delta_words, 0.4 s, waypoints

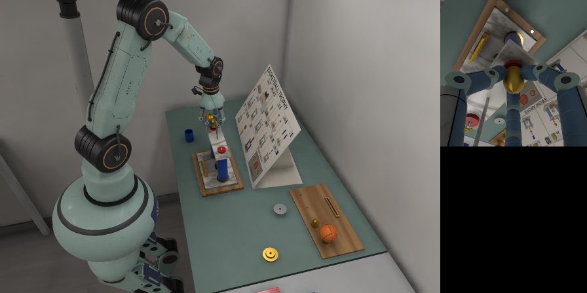R -61 807 1050, 0 100 0, 94 0 33, 20, tips 0 -18 146, 16 9 146, -16 9 146. Base. Camera 1010, -3 66 75, 100 4 0

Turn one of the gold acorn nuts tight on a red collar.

R up 1 cw 55 close 15t500509496i489494494m510494495 B500500500
